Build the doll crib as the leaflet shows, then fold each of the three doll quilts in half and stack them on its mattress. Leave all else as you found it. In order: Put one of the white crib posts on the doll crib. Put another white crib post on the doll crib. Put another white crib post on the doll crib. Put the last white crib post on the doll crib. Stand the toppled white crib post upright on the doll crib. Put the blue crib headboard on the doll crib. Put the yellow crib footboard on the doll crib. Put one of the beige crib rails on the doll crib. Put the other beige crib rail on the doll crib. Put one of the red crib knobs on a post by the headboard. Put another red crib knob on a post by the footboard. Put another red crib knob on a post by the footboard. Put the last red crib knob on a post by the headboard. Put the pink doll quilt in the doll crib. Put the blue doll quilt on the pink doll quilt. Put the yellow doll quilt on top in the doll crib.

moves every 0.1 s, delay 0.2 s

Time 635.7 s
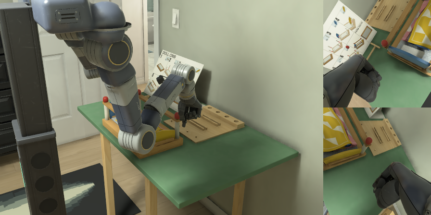C523 R521646552488597478545525586000t522545581i517549625m506543575r490540568l478539560e479624483 L436642686475597497404475487000t521456581i517452625m506457574r490460566l478462560e425606614

R486494517501504499500 L511495480500498499500
R482492522502506499500 L514495475500497498500
R479490527502507499500 L517494469499496497500
R478490530502507499500 L518494467499495497500
R477490531502507499500 L518494466500495497500
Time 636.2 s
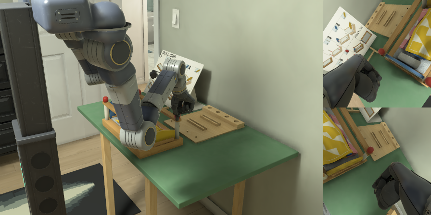C523 R514643562488597481552523582000t521544580i517547624m506544575r490540566l478539560e480623486 L442640675478597496404477483000t521456581i517452625m506457574r490460566l478462560e427612607

R476492531503508499500 L519495466500495498500
R476494531503508498500 L519497466499495498500
R476497531502508498500 L519500466499495497500
R477500531502508499500 L519503467500495497500
R478505531503508499500 L519508469500495497500
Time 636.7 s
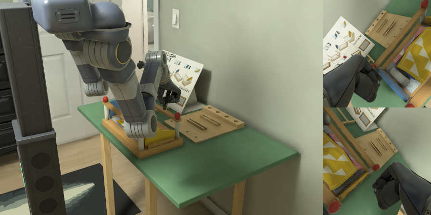C523 R502639581488598486564518574000t521544580i517547624m506544575r490540566l478539560e482619497 L453638657483598494405482473000t521456581i517452625m506457574r490460566l478462560e429620592

R479510530503508499500 L518513470500495497500
R481518525503506499500 L514521475500496498500
R486528518502504499500 L509530483
R491536510 L505536490
R497539504 L503538495
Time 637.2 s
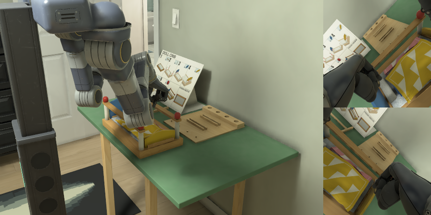C523 R490646597488599492574514566000t521544580i517547624m506544575r490540566l478539560e479615508 L462647642488599493407486465000t521456581i517452625m506457574r490460566l478462560e424625575

R499538500 L501537498
R500536498 L499534499
R500531498 L499529499
R500524498 L499523499
R499517498 L499516499
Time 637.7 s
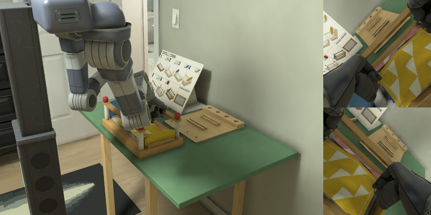C523 R489667599488599492575514565000t521544580i517547624m506544575r490540566l478539560e477616507 L464667640488599492407486466000t521456581i517452625m506457574r490460566l478462560e419626568

R499510499 L500509499
R500505499 L500504499
hold
hold
hold
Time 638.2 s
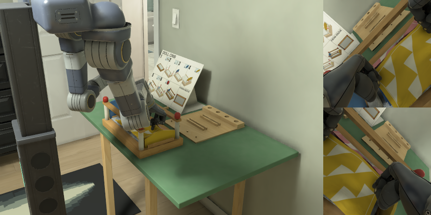C523 R489674599488599492575514565000t521544580i517547624m506544575r490540566l478539560e477616507 L464674640488599493407486466000t521456581i517452625m506457574r490460566l478462560e418626566

R499500499
R499501499 L500500498
R500502499 L500502498
R500502499 L500503499
R500503499 L499503499
R499503499 L499502499
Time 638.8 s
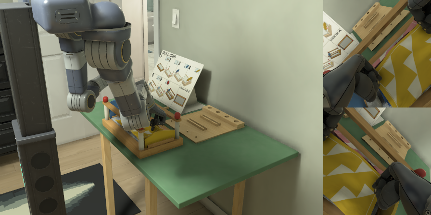C523 R489675599488599492575514565000t521544580i517547624m506544575r490540566l478539560e477616507 L464675640488599493407486466000t521456581i517452625m506457574r490460566l478462560e418626566

R499502499 L500502499
L500501499
R500500498
hold
hold
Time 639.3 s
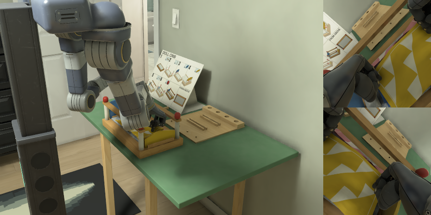C523 R489676600488599492575514565000t521544580i517547624m506544575r490540566l478539560e476616507 L464676640488599493407486466000t521456581i517452625m506457574r490460566l478462560e418626566

hold
R501500499 L499501499
R501501500
R501501500 L500501499
R500501499 L500501499
hold
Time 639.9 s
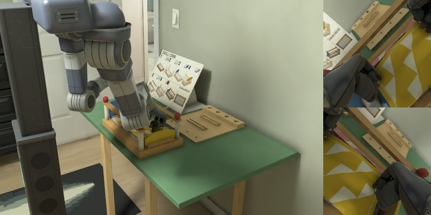C523 R489677600488599492575514565000t521544580i517547624m506544575r490540566l478539560e477616507 L464677640488599493407486466000t521456581i517452625m506457574r490460566l478462560e418626566

hold
hold
Ri500502501
hold
Ri499502501
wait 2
Ri499502501
R499500498 L499500498
R498500498 L498500498499500500500
R497500497499500501500 L497500497499500501500i500499500
R495500496499500502500 L496500497499500502500
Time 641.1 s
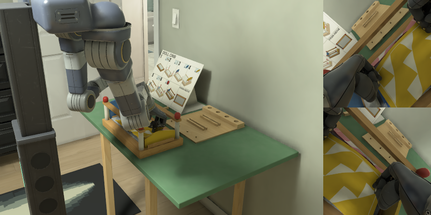C523 R489677599488599492575514565000t521544581i517548625m506544575r490540566l478539560e476616507 L464677640488599493407486466000t521456581i517452624m506457574r490460566l478462560e418626566

R495500496499500503500 L495500496499500503500
R495500495498500503500 L495499496499500502500
R495499495498500502500 L496499496498500502500
R494500496499500502500 L495499496498500503500
R495500497499500502500i500499500 L496499497i500498501
